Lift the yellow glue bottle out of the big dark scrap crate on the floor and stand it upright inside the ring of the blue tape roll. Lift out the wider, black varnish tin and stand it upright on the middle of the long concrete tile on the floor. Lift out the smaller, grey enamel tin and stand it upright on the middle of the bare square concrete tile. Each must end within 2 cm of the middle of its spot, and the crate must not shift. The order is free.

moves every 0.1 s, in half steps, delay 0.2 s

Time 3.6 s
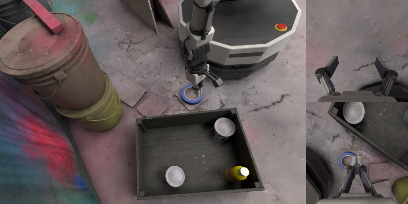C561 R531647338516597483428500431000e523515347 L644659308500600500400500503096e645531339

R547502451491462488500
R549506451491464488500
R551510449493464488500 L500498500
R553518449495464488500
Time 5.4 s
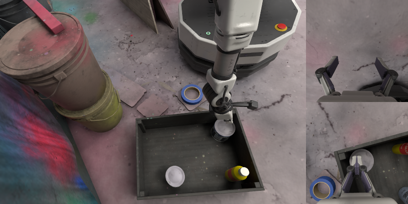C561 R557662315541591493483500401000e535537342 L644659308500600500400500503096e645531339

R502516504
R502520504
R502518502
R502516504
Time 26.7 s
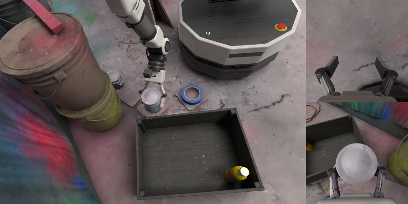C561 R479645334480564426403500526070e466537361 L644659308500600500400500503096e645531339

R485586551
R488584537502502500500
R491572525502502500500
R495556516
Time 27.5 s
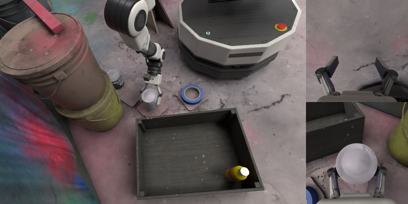C561 R475672347479564426404500527070e473566357 L644659308500600500400500503096e645531339

hold
hold
R500506500
R500516500
R500526500
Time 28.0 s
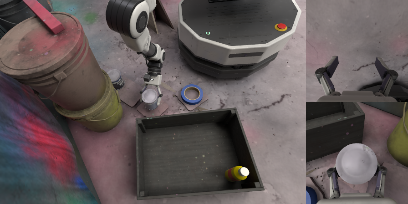C561 R475673347479564426404500527070e474567357 L644659308500600500400500503096e645532339

R500534500
R500532502
R500524502
R500514502
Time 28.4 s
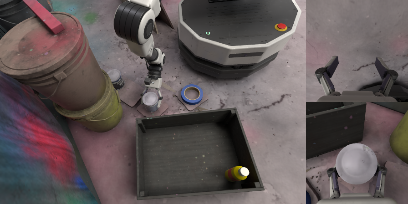C561 R475680347479564426404500527070e478574356 L644659308500600500400500503096e645532339

R500506500
R500502500
hold
hold
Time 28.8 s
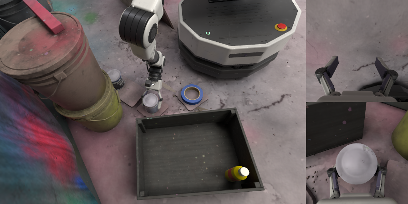C561 R475683347479564426404500527070e479576356 L644659308500600500400500503096e645531339

R500498502500500500526
hold
R500498500
hold
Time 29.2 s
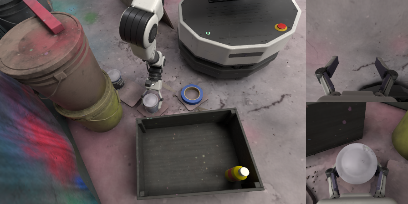C561 R475683347479564426404500527093e479576357 L644659308500600500400500503096e645532339

hold
R502488504
R505476510
R507454516
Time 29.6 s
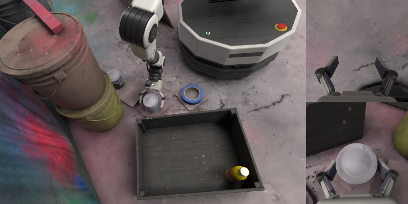C561 R475682348479564426404500527096e479576357 L644659308500600500400500503096e645532339

R511434513
R518418499500496500500
R527410478500490500500
R540414456500482500500
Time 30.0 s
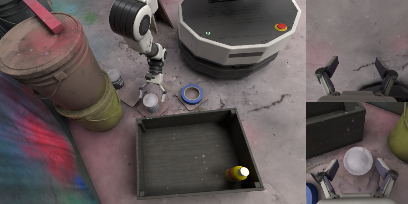C561 R478669350480565427404500527096e473565357 L644659308500600500400500503096e645532339

R551426439500476500500
R560440431500472500500
R566450428502468500500
R568456426502466500500
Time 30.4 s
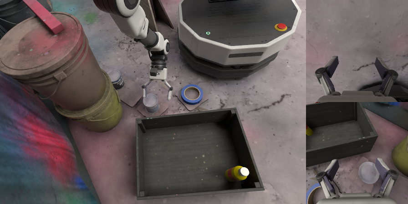C561 R488654338491565425401499511096e473546356 L644659308500600500400500503096e645532339

R570462424502464498500
R570466424502462498500
R570468426502462500500
R568472426502462500500
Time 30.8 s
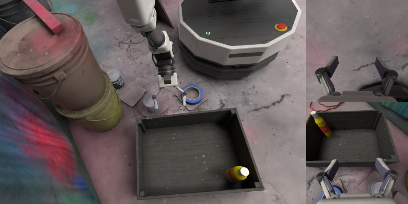C561 R503646322511567426401500485096e483533351 L644659308500600500400500503096e645532339

R566474426502462500500
R564474426502462502500
R566474424502462502500
R570476422502462500500
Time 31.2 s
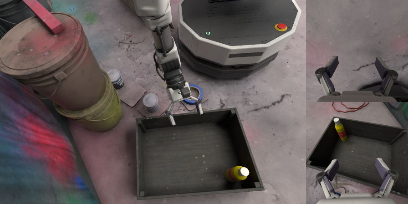C561 R517641306530568433409499459096e495525348 L644659308500600500400500503096e645531339

R570482422502464500500
R572490420502466502500
R572500422502468502500
R568512428502472500500
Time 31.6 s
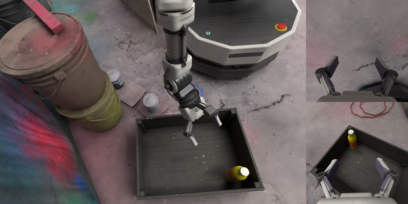C561 R532637289545570445423500436096e508525345 L644659308500600500400500503096e645531339

R561522436500478500500
R549528451500484500500
R538530466500490500500
R523524479498494500500
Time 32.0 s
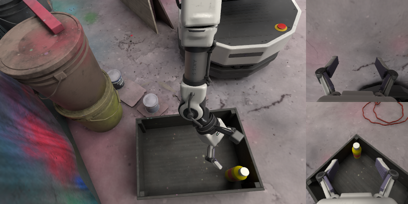C561 R545641275554571455435500424096e518536342 L644659308500600500400500503096e645531339

R513518489
hold
hold
R500498500
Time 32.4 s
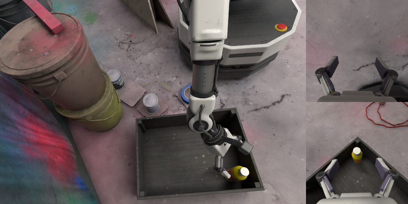C561 R548646272555571456438500422096e520542341 L644659308500600500400500503096e645531339

hold
R500500500500500500467
R504508498
R510520493
R517538489
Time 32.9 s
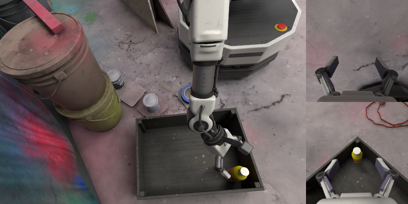C561 R548646272555571456437499422088e520543341 L644659308500600500400500503096e645531339

R521554485
R525562483
R525562481
R521554483
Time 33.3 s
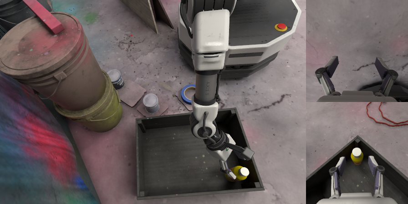C561 R552656269555571456438500422063e523556341 L644659308500600500400500503096e645531339

R517544487
R512528491
R508516496
R502506498
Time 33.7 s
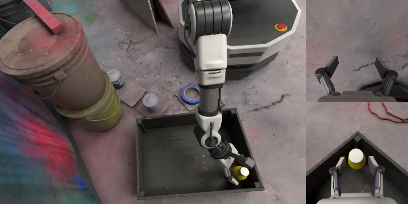C561 R557667265555571456438500422063e525571344 L644659308500600500400500503096e645531339

hold
R500498502
hold
hold
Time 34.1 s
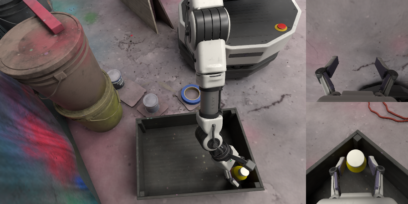C561 R557668265555571456437500422063e526573344 L644659308500600500400500503096e645531339

hold
R500498502500500500479
hold
hold
hold
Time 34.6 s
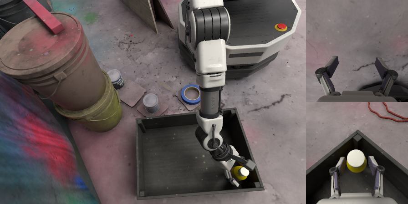C561 R557668265555571456437500422058e526573344 L644659308500600500400500503096e645531339

hold
hold
R498492502500500500495
R498484504
R495468510
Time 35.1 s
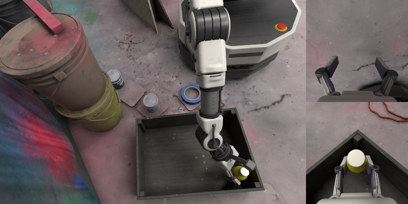C561 R557668265555571456437500422045e526573344 L644659308500600500400500503096e645531339

R493452520
R488438537
R483428553
R480422567
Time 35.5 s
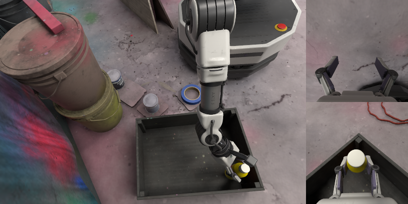C561 R555659269554571455437499422045e525558341 L644659308500600500400500503096e645531339

R478424575
R477430581
R477432585
R477436587
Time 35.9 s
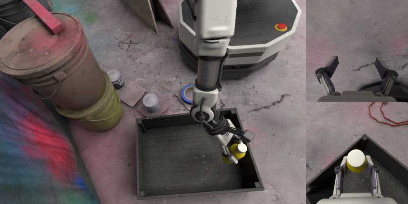C561 R550644284554571455437499423045e522533342 L644659308500600500400500503096e645531339

R475440590
R475446594
R475454596
R474464600
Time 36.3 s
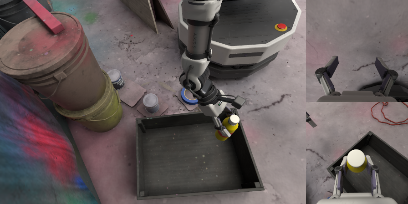C561 R545631303554571455437499422045e515516347 L644659308500600500400500503096e645531339

R472474604
R472488606
R474504606
R474518602
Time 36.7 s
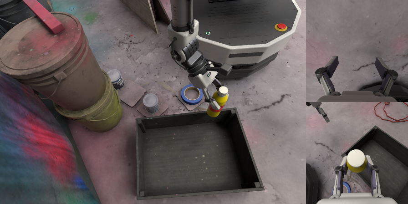C561 R539625325554571455437499422045e502509352 L644659308500600500400500503096e645531339

R473532598502498500500
R473546596
R475558590500498500500
R478568579
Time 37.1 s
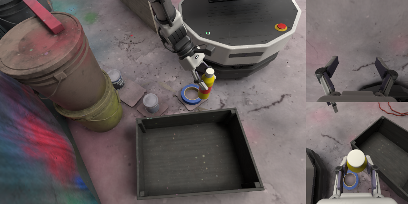C561 R533632346555571456438500422045e483519355 L644659308500600500400500503096e645531339

R482574565
R487568549
R490560535
R495546522
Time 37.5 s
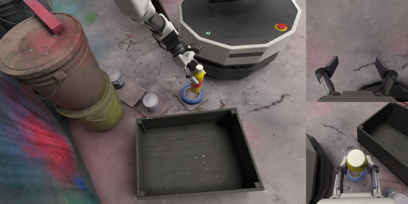C561 R530647360556570456438500421045e474541355 L644659308500600500400500503096e645531339

R499528510
R498514502
hold
hold
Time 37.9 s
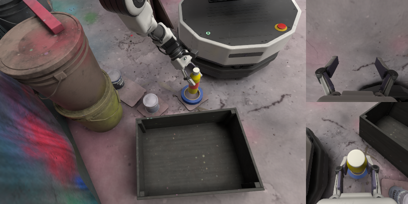C561 R529654363555571456438500421045e476549354 L644659308500600500400500503096e645531339

hold
R500504500
R500514500
R500526500
R500534502
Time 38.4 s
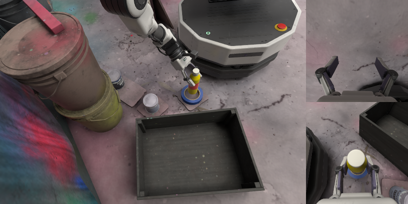C561 R529656363555571456438500421045e477550353 L644659308500600500400500503096e645532339

R500536502
R500532502
R500524500
R500518500
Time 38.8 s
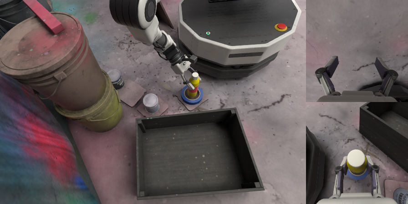C561 R529664363556571456438500421045e481558351 L644659308500600500400500503096e645531339

R500512500
R500506500
hold
hold
